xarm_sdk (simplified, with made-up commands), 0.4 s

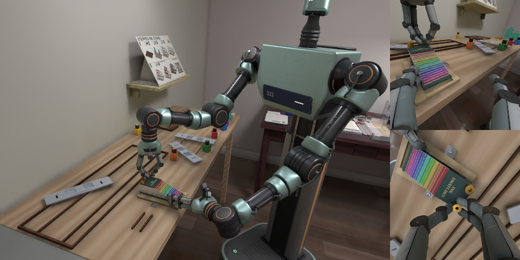R 619 -190 71, 0 0 -100, 95 -32 0, 5, tips 0 -11 145, 12 11 146, -12 12 146. L 525 -53 33, -5 -98 -21, -100 5 0, 126, tips 0 75 145, 12 -74 147, -12 -74 147. Base. Camera 957 594 615, -52 -76 -39, -83 55 5
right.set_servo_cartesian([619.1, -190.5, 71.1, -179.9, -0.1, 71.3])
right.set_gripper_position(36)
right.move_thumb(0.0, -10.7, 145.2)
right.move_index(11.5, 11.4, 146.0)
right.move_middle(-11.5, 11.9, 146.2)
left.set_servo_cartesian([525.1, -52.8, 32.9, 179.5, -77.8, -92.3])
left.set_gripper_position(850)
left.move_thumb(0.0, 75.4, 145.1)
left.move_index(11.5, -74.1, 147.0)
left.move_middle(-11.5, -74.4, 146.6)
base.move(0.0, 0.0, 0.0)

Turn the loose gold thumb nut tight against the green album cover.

right.set_servo_cartesian([621.3, -188.7, 71.0, -179.8, 0.0, 17.9])
right.set_gripper_position(0)
right.move_thumb(0.0, -1.0, 141.2)
right.move_index(11.5, 4.7, 143.2)
right.move_middle(-11.5, 4.4, 143.3)
left.set_servo_cartesian([524.9, -52.7, 32.9, 179.3, -77.8, -92.2])
left.move_thumb(0.0, 75.4, 145.5)
left.move_index(11.5, -73.4, 147.2)
left.move_middle(-11.5, -74.0, 146.2)
base.move(-0.1, -0.1, 0.0)
